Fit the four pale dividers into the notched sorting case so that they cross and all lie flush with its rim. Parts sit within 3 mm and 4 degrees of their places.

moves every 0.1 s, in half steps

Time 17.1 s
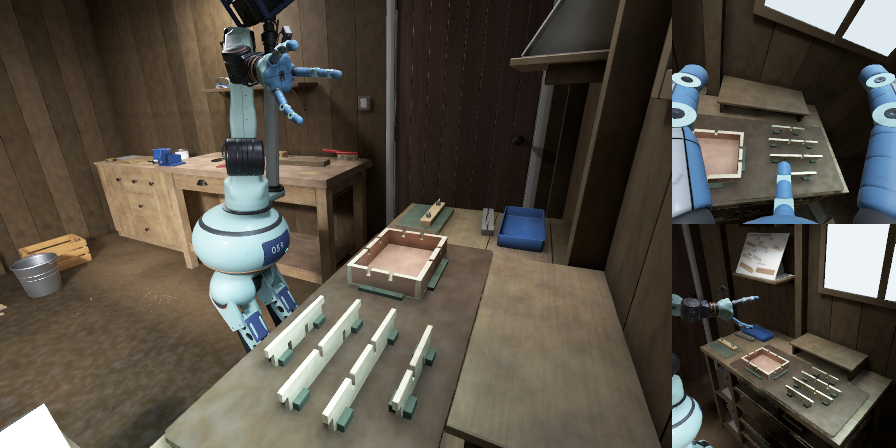C521 R489495443573522435431516429142t500418647i571541647m429541647e423460566

hold
E500493
E500476
E501451
E537459
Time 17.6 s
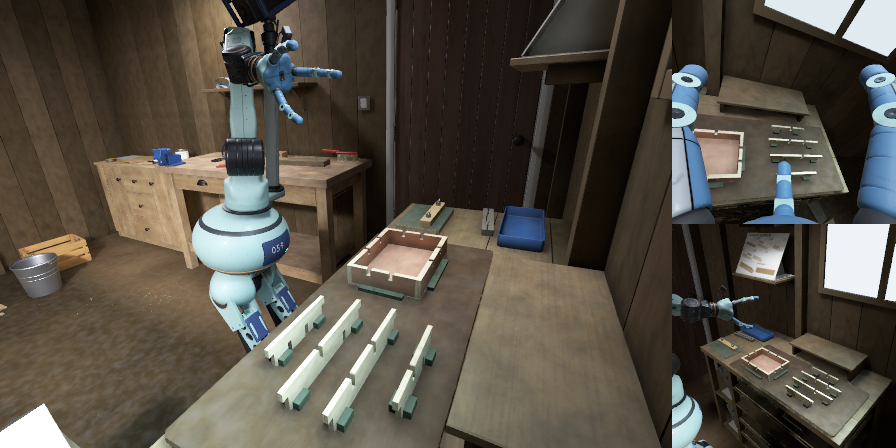C521 R489495443573522435431516429142t500418647i571541647m429541647e423460566

E580474
E620491
E646497
E661499
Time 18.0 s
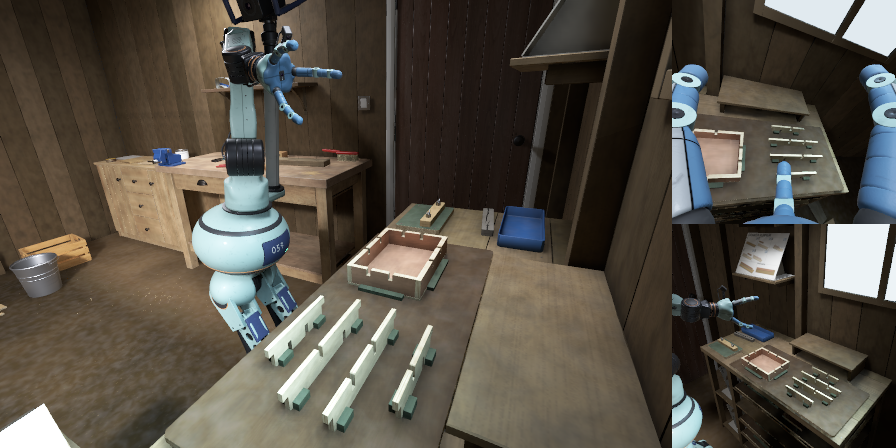C521 R489495443573522435431516429142t500418647i571541647m429541647e423460566

E668500
E667500
E658500
E624519
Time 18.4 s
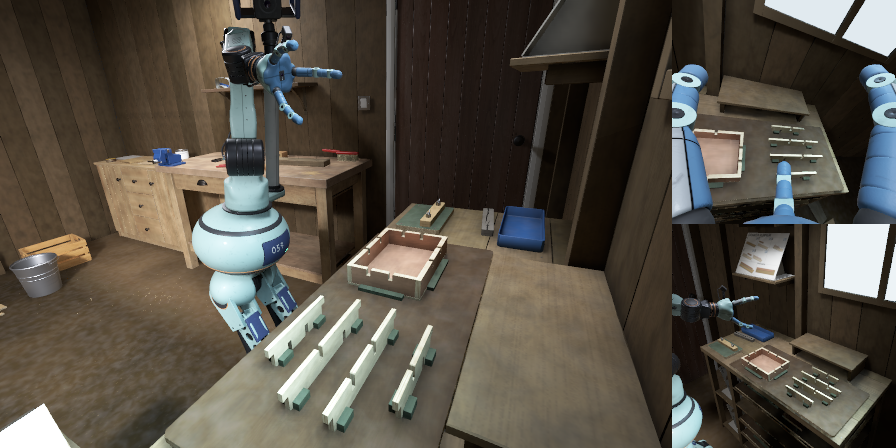C521 R489495443573522435431516429142t500418647i571541647m429541647e423460566

E575549
E534565
E512559
E504537
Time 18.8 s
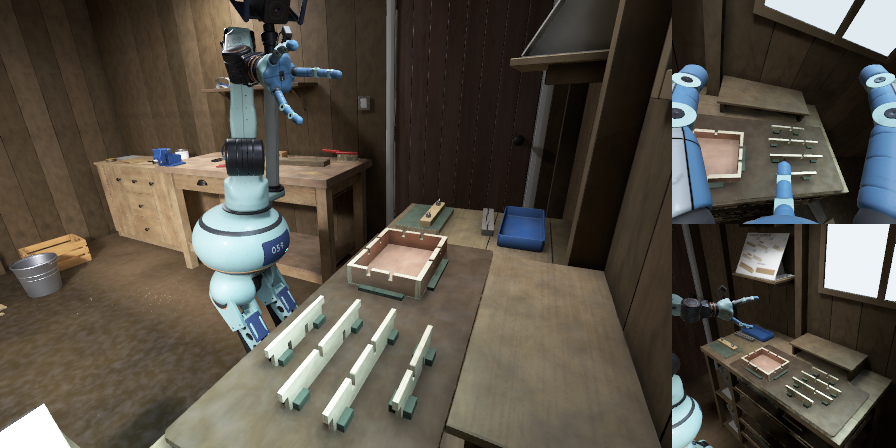C521 R489495443573522435431516429142t500418647i571541647m429541647e423460566

hold
hold
hold
hold
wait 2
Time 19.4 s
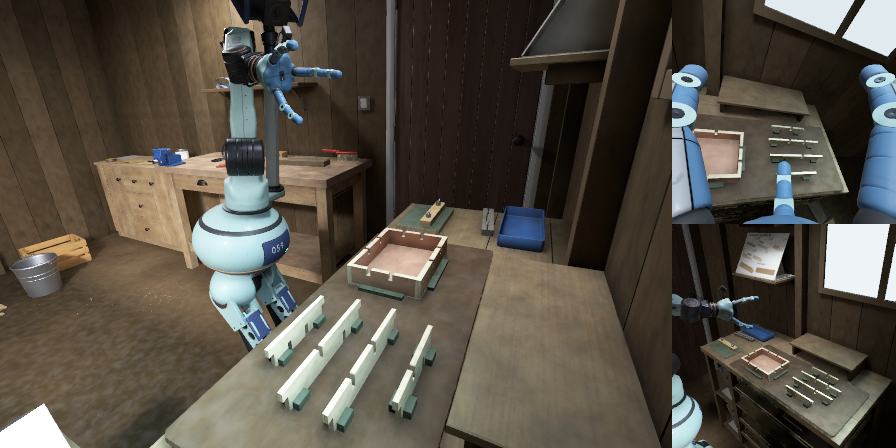C521 R489495443573522435431516429142t500418647i571541647m429541647e423460566

hold
B501497500
B502491500
B503485500
B504480500
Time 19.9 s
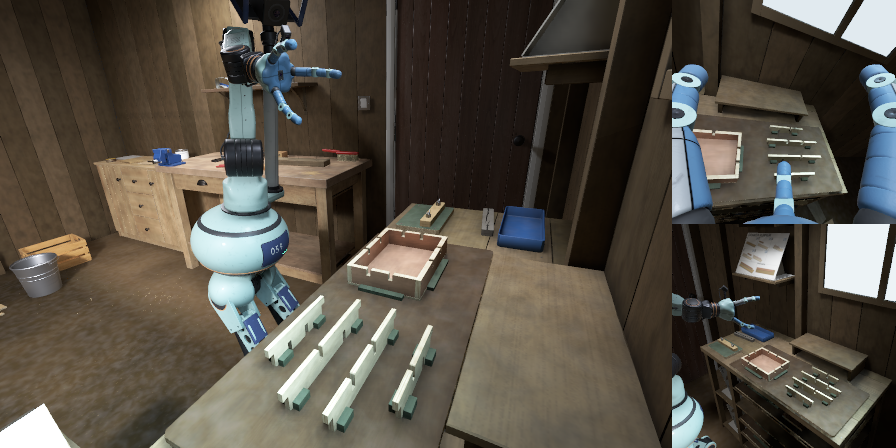C521 R488495440573522435431516429142t500418647i571541647m429541647e422460563

B505475500
B506471500
B507468500
B508466500
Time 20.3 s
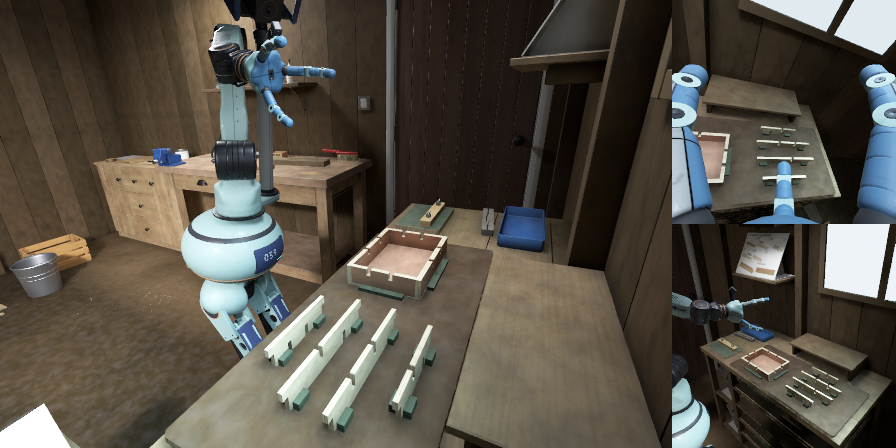C521 R485495427573522435431516429142t500418647i571541647m429541647e419460551

B508465500
B508465500
B507465500
B507466500
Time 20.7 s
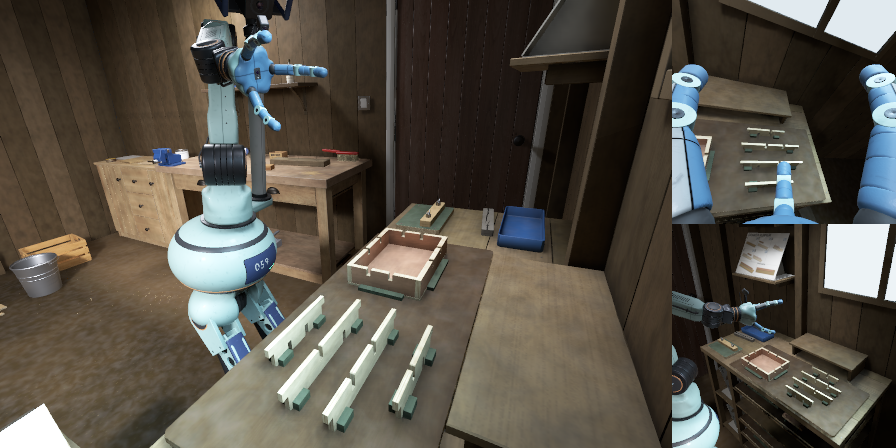C521 R481495412573522435431516429142t500418647i571541647m429541647e415460535

B507469500
B506472500
B505477500
B504481500
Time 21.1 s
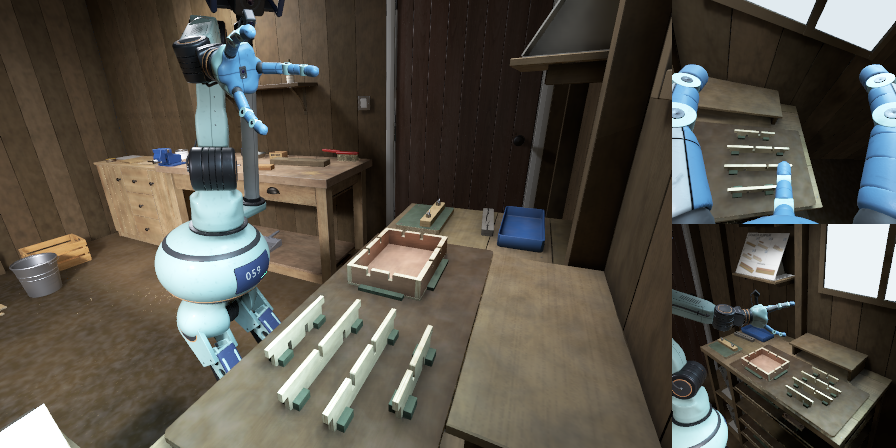C521 R478495399573522435431516429142t500418647i571541647m429541647e412460523

B503486500
B502492500
hold
hold
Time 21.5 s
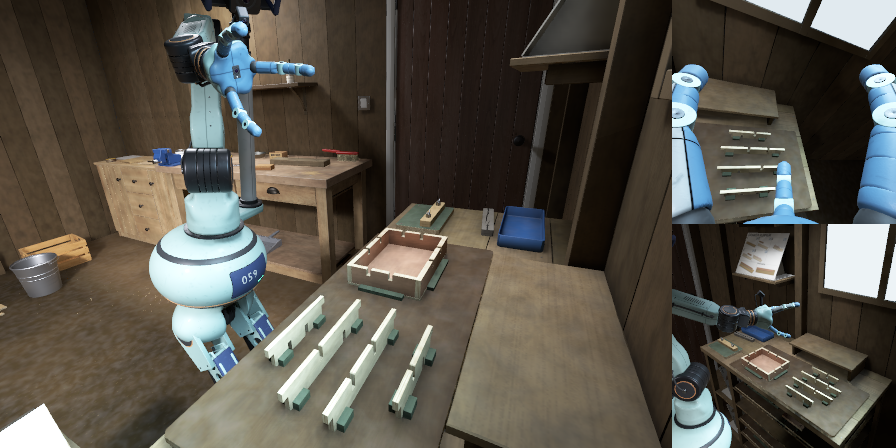C521 R477495395573522435431516429142t500418647i571541647m429541647e411460519

hold
hold
hold
hold
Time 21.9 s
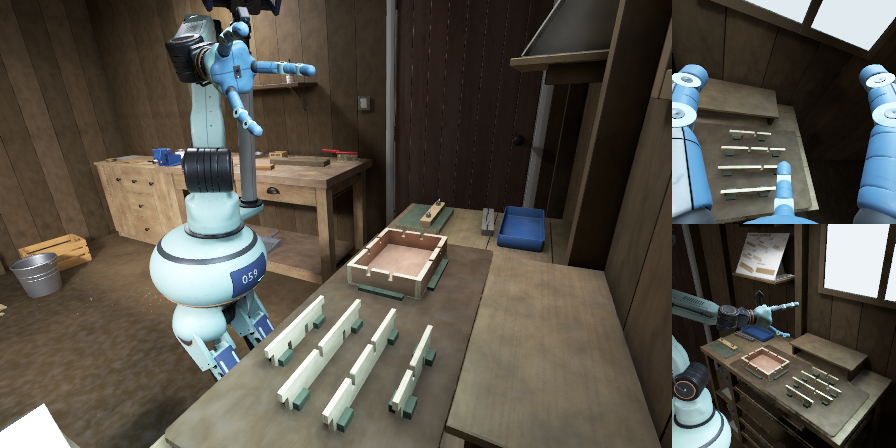C521 R477495396573522435431516429142t500418647i571541647m429541647e411460519

hold
R517516518513496498500t500508500i493496500m507496500
R535532535527490498500t500512500i490494500m510494500
R543542548536488499500t500511500i490495500m510495500
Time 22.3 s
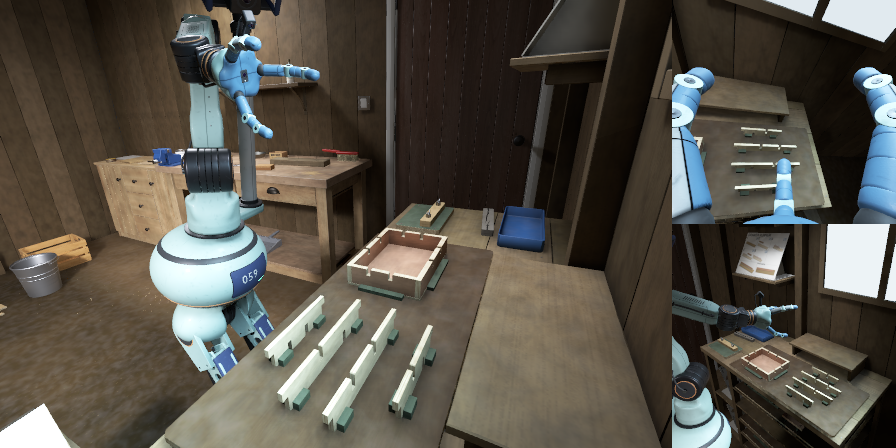C521 R480498400575527440434523429132t500426647i564537647m436537647e408460519

R547550553544488501500t500508499i491495499m509495499
R546554552548494502500t500506500i491495500m509495500
R541552544552500504500t500505500i491494500m509494500
R537544528550506507500t500506500i490494500m510494500
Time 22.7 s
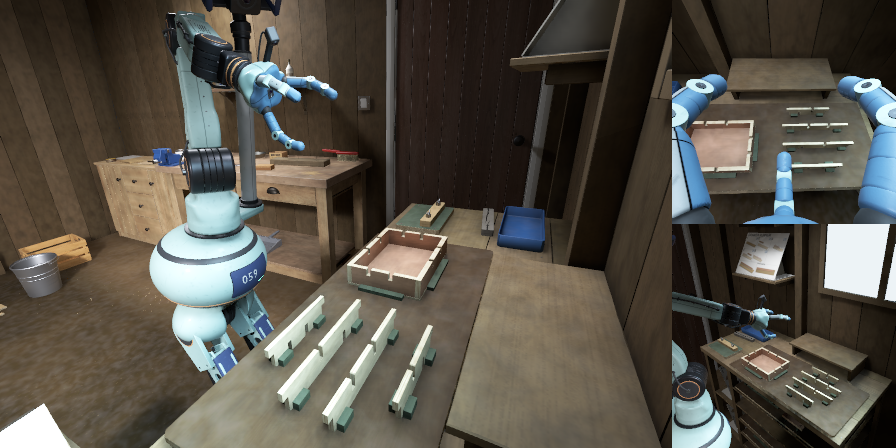C521 R490510411577546455436546438109t500435647i553531647m447531647e401458513

R534538509546510509500t500507500i490494500m510494500
R535532489544518508500t500508500i490494500m510494500
R539530468541526509500t500508500i490494500m510494500
R539528444538530511500t500508500i490494500m510494500
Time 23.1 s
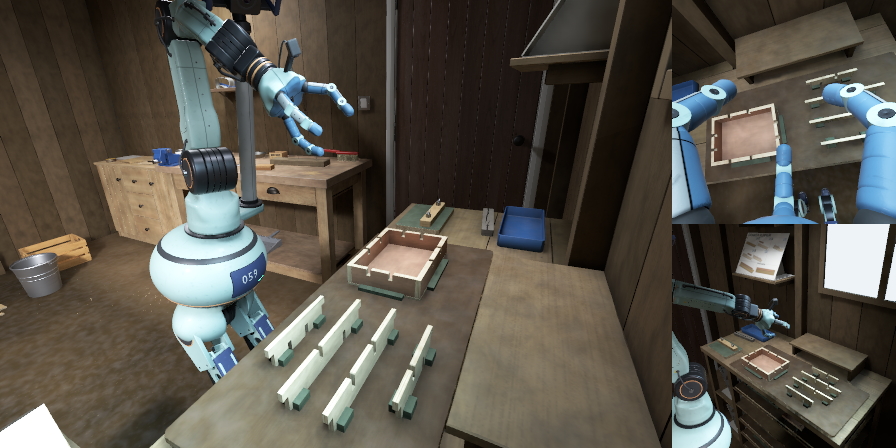C521 R498518410568564464426558464084t500445647i541523647m459523647e404454499

R537530429535534512500t500508500i489494500m511494500
R532534414530538512500t500508500i489494500m511494500
R525540410526538511500t500512500i489494500m511494500
R522550408527538514500t500512500i490495500m510495500
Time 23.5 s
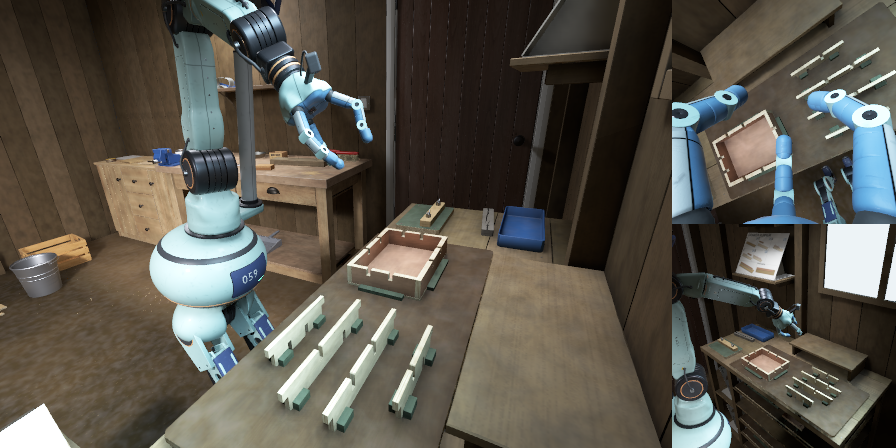C521 R505526392551579465416554499057t500456647i528516647m472516647e420451479

R518558410526536516500t500512500i495497500m505497500
R514572412522534518500t500512500i497498500m503498500
R509584421521530520500t500504500i498498499m502498499
R505598430522526521500t500507497i488493495m512493495
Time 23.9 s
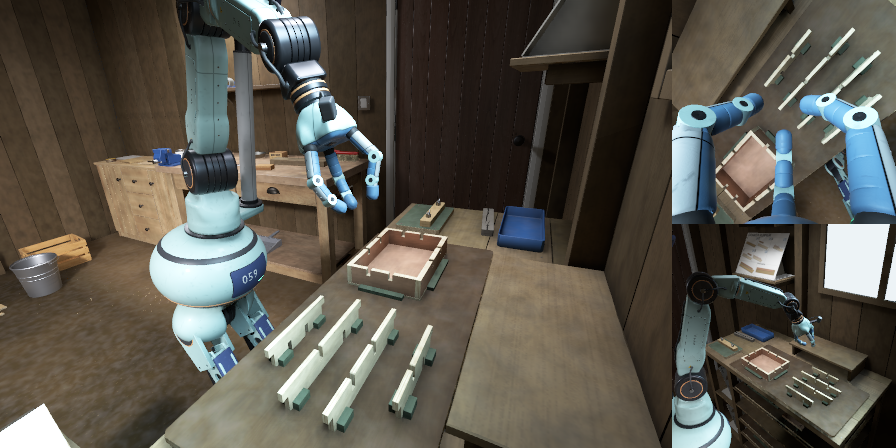C521 R507542373531590471413540529038t500470647i522513647m478513647e437457457

R501606442523522524500t500505500i499500500m501500500
R499612455523516524500t500509497i491495496m509495496
R500612469522510521500t500517494i482490490m518490490
R500618481523506519500t500500501i505503502m495503502
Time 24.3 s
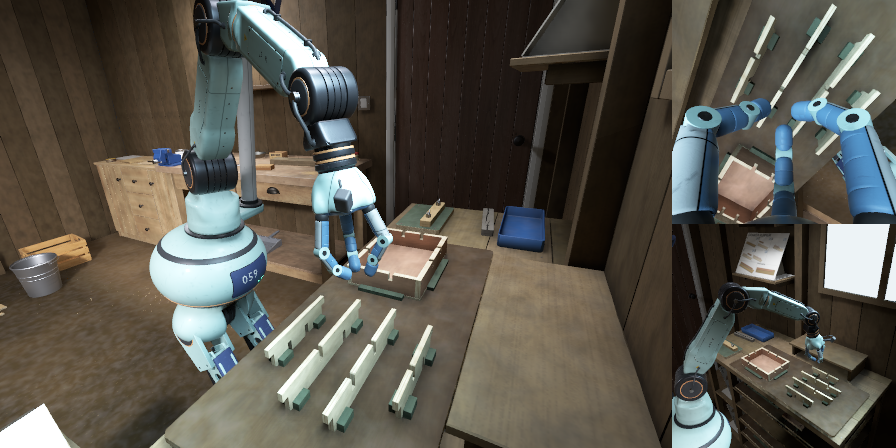C521 R507566364512598485413517546013t500481643i511506642m490506642e451470437

R498620487522502518500
R499598494518500513500t500491504
R498568499514500508500
R499532502
